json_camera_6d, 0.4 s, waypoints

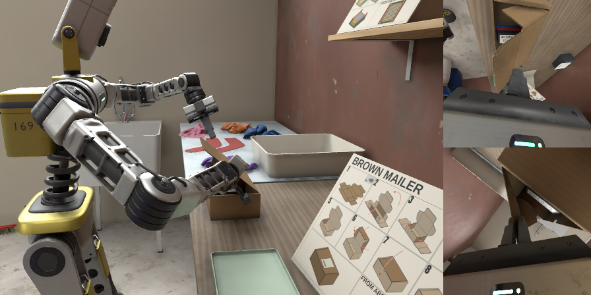R 42 82 1138, 19 5 98, -63 77 9, 7. L -32 -43 1224, 39 89 -22, 92 -40 2, 0. Base. Camera 484, 0 -97 -23
{"right": {"position": [0.042, 0.082, 1.138], "rotation": [0.750, 0.637, -0.180, -0.633, 0.769, 0.087], "gripper": 0.007}, "left": {"position": [-0.032, -0.043, 1.224], "rotation": [0.069, 0.205, 0.976, 0.916, -0.400, 0.019], "gripper": 0.000}, "base": [0.000, 0.000, 0.000]}

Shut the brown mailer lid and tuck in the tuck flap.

{"right": {"position": [0.042, 0.082, 1.141], "rotation": [0.746, 0.642, -0.176, -0.637, 0.765, 0.092], "gripper": 0.001}, "left": {"position": [-0.042, -0.012, 1.149], "rotation": [0.020, 0.168, 0.986, 0.928, -0.370, 0.045], "gripper": 0.000}, "base": [0.000, 0.000, 0.000]}
